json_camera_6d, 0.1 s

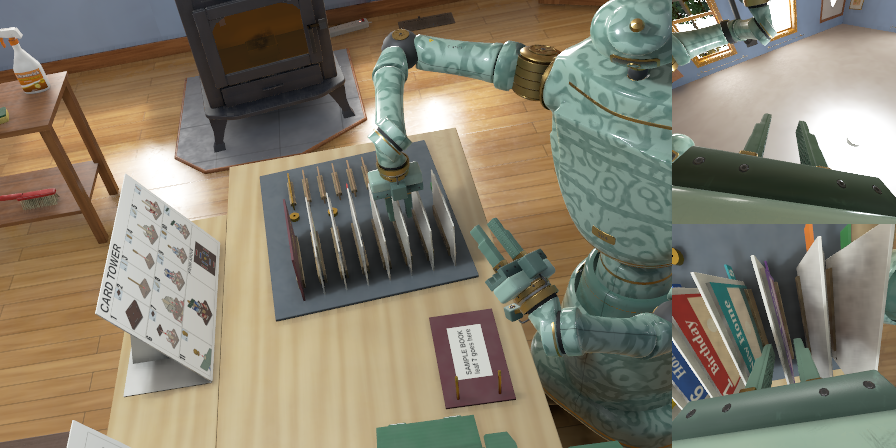R 144 -25 1692, 16 72 68, 98 -22 0, 28. L 257 10 1278, -53 -79 31, -75 27 -60, 36. Base. Camera 1257, -16 -72 -67
{"right": {"position": [0.144, -0.025, 1.692], "rotation": [-0.149, -0.661, 0.735, 0.976, -0.217, 0.003], "gripper": 0.028}, "left": {"position": [0.257, 0.010, 1.278], "rotation": [-0.394, 0.550, 0.736, -0.751, 0.269, -0.603], "gripper": 0.036}, "base": [0.000, 0.000, 0.000]}

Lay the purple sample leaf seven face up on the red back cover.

{"right": {"position": [0.145, -0.022, 1.697], "rotation": [-0.149, -0.661, 0.736, 0.976, -0.216, 0.004], "gripper": 0.028}, "left": {"position": [0.257, 0.010, 1.278], "rotation": [-0.395, 0.549, 0.737, -0.751, 0.269, -0.603], "gripper": 0.036}, "base": [0.000, 0.000, 0.000]}
